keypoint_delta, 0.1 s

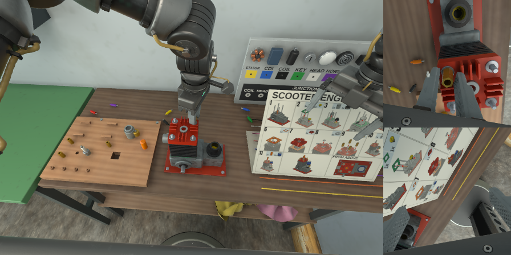R 358 340 287, 0 100 0, 62 0 -79, 110. L 9 421 366, 0 100 0, -42 0 -91, 21. Base. Camera 606, 0 79 61, 100 0 0

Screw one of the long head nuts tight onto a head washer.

R500500500500500500500500500 L500500500502500500500500500 B500500500
